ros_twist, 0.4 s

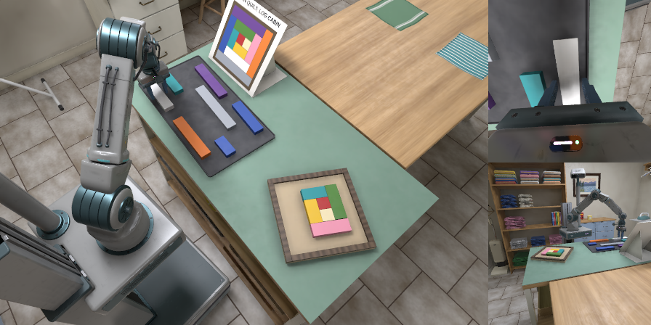R 475 381 33, 0 0 -100, -98 18 0, 48. Base. Camera 64 -461 973, 38 35 -86, 69 -73 1

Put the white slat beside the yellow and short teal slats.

twist: {linear: {x: 0.000, y: -0.003, z: -0.001}, angular: {x: 0.00, y: 0.00, z: 0.00}}
gripper: {position: 0.035}
cmd_vel: {linear: {x: 0.000, y: 0.000}, angular: {z: 0.000}}
